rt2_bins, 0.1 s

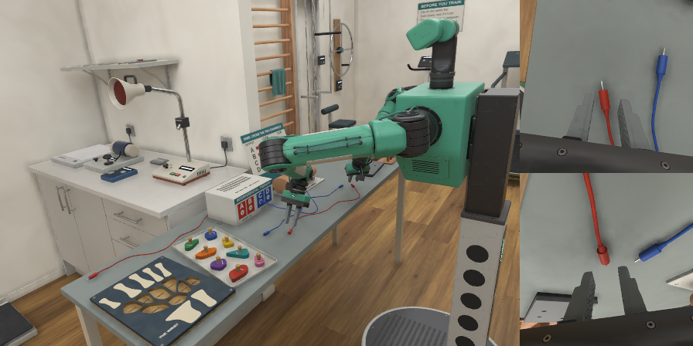R 502 -309 46, 41 -42 -81, 71 70 0, 28. L 521 246 49, 3 43 -90, 100 -5 1, 28. Base. Camera -245 1338 747, 60 -72 -34, -79 -61 -8

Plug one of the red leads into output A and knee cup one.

0 128 128 121 128 128 128 190 128 128 121 128 128 128 189 128 128 128
